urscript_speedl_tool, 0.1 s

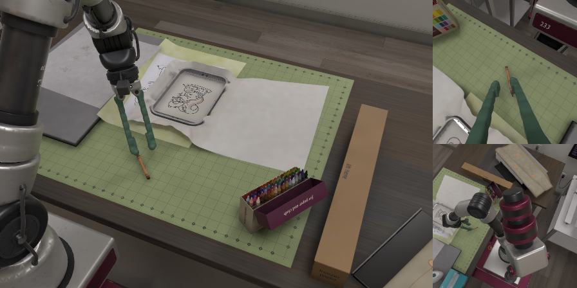R -175 750 701, 18 90 -39, -91 1 -41, 24. Camera 808, 0 73 68, 100 0 0

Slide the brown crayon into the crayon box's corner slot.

speedl(in_tool([-0.038, 0.024, 0.021, -0.01, 0.09, 0.00]), a=5)
rq_move(191)
